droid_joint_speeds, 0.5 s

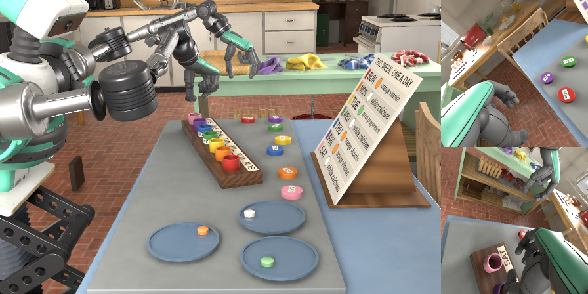R joints 113 2 -79 87 78 -70 33, 476 208 106, -1 0 -100, 57 82 -1, 17, tips 17 25 106, 17 69 108, 7 44 72, -9 40 62, -21 39 56. L joints 130 76 -96 91 90 -71 10, 591 423 135, -1 0 -100, -100 9 1, 47, tips 15 -16 125, 24 -78 125, 6 -78 126, -10 -40 66, -22 -39 60. Torso joints 130. Base. Camera 592 -1100 434, -5 94 -33, 100 4 -3

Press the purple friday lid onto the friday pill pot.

[0.00, 0.01, 0.00, 0.01, -0.01, 0.00, 0.00, 0.77, 0.002, -0.013, 0.016, 0.001, 0.018, 0.020, -0.002, 0.002, 0.026, 0.000, -0.001, 0.002, -0.001, 0.000, 0.004, 0.00, 0.00, 0.00, 0.00, 0.00, 0.00, 0.00, 0.51, 0.000, 0.000, 0.000, 0.000, 0.000, 0.000, 0.000, 0.000, 0.000, 0.000, 0.000, 0.000, 0.000, 0.000, 0.000, 0.000, 0.000, 0.000, 0.000]
